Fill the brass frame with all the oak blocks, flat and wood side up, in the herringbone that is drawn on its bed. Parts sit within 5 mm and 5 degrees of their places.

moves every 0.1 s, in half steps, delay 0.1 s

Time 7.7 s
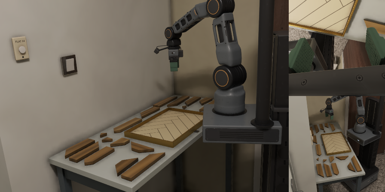C515 R534580658500600499517501598084e583499595

R418550442499494502460
R416550444500492503466
R415550442502492501500
R418550442500492500500
R416550444499494502500
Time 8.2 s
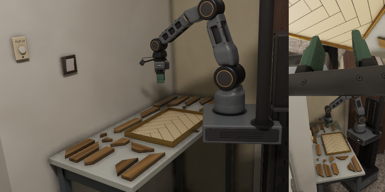C515 R513593642500600500511500599043e574501598

R416550444499494502500
R415550442499492502500
R415550442499492502500
R414550444500492503500
R416550444500494503500
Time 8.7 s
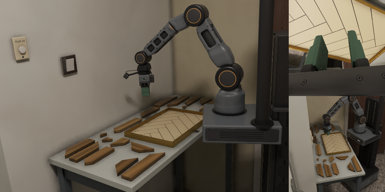C515 R492606627500600499505501600036e557507600

R415550442499494502500
R416550444499494502500
R416550444500492500500
R416550444502492501500
R415550442500492503500
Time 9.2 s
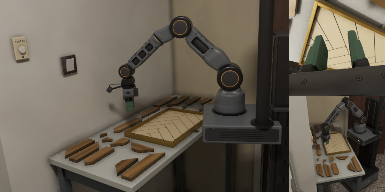C515 R471619612500600499499501600036e540518597

R415550445499494502500
R415550445499494502500
R418550445499494502500
R428546451499494502500
R440542462500494500500
